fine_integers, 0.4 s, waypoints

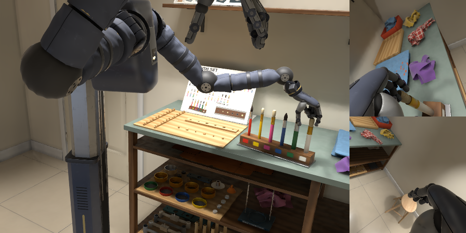R 316 -469 581, 0 0 -100, 100 0 0, 96, tips 15 -12 123, 21 106 124, 4 106 125, -13 107 122, -28 104 102. L 728 254 184, 8 0 -100, -100 6 -8, 32, tips 15 -14 124, 16 -79 126, 6 -43 77, -9 -40 65, -21 -39 59. Base. Camera 281 -1073 643, -7 94 -33, 100 9 3
31606,-46911,58143,-22208,-22180,-11,9600,1493,-1202,12307,2112,10563,12425,394,10632,12533,-1255,10667,12163,-2816,10435,10224,72799,25414,18435,-21191,22395,-888,3223,1496,-1424,12441,1554,-7945,12559,613,-4350,7719,-946,-3995,6548,-2089,-3897,5919,0,0,0

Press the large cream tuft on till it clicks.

31552,-46940,58169,-22212,-22180,-18,9600,1492,-1200,12307,2112,10562,12425,393,10631,12533,-1256,10666,12164,-2816,10434,10224,73071,25764,22443,-21578,22802,28,3182,1507,-1374,12429,1558,-7951,12557,611,-4361,7505,-951,-4053,6497,-2066,-3888,5922,4,15,-4
